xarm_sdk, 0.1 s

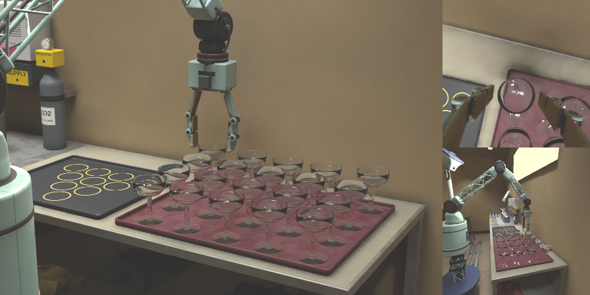R 838 -162 905, -1 0 -100, 0 -100 0, 106. Base. Camera -1003 -1030 1459, 88 40 -27, 42 -91 1
arm.set_servo_cartesian([837.7, -162.0, 904.6, -179.8, 0.4, -0.2])
arm.set_gripper_position(512)
base.move(0.0, 0.0, 0.0)

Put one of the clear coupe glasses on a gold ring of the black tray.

arm.set_servo_cartesian([837.7, -162.0, 891.6, -179.9, 0.1, -0.2])
arm.set_gripper_position(430)
base.move(0.1, 0.2, 0.0)
